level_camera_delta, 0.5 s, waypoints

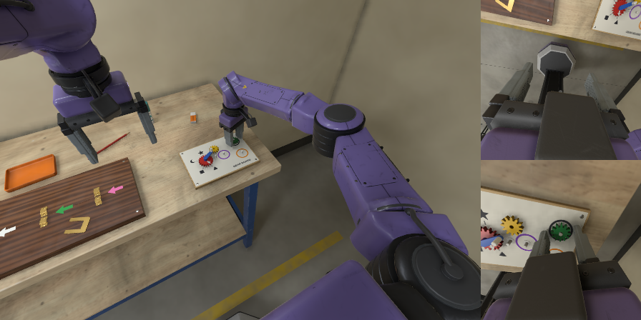R -22 581 596, 0 100 0, 64 0 77, 44. L -216 299 292, 0 100 0, 88 0 48, 94. Camera 612, 0 76 65, 100 0 0

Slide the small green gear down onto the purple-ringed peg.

R500505499500501500460 L500500500
